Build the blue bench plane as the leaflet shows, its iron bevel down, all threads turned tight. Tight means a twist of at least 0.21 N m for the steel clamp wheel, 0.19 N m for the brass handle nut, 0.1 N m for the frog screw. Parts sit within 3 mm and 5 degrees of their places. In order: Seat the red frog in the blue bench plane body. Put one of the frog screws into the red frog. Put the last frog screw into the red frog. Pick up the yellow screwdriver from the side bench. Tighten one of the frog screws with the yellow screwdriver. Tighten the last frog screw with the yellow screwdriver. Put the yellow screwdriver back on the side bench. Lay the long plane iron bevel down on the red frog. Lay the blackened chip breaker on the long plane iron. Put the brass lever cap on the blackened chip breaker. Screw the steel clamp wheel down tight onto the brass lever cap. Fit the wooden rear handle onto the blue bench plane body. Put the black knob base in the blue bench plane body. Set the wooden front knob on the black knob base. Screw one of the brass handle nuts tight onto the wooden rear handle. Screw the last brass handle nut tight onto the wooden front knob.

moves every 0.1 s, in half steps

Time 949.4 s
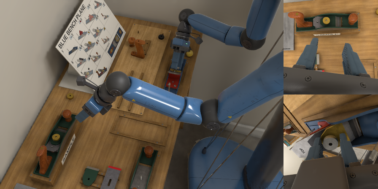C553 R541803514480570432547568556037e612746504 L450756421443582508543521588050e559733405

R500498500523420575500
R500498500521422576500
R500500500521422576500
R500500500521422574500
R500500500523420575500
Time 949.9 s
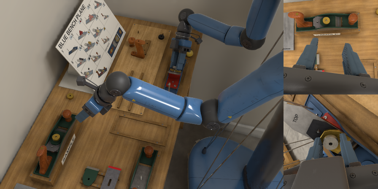C553 R541803515481571432440547565037e612746504 L450756420443582508543521588050e559733405

R500500500522422577500
R500500500521422576500
R501498498521422576500
R500498500522422577500
R502500501522420577500
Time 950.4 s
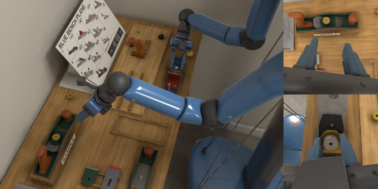C553 R541803514480571432403476503037e612746504 L450756420443582508543521588050e559733405

R502500501517438558490
R500500500509472527500
R500500500502494507500
hold
R500498500500500500500
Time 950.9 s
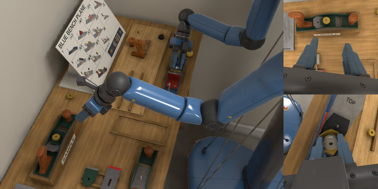C553 R541803514480571432411458482028e612746504 L450756420443582508543521588050e559733405

R502500501500500500497
hold
hold
R500500500496518482496
R500500500486550452508
R500500500481570431500
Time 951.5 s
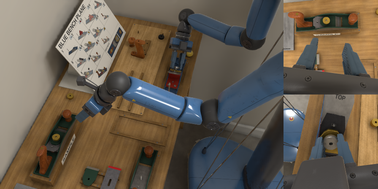C553 R541803514480570432402480508027e612746504 L450756421443582508543521588050e559733405

R500500500479576424500
R500500500479578424500
R500500500479580424500
R500500500479580424500
R500500500477578425500
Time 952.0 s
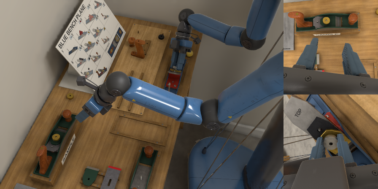C553 R541803514481571432437544564027e612746504 L450756420443582508543521588050e559733405

R500500500477578425500
R500500500479578424500
R500500500479578424500
R500500500479580424500
R500500500479580424500
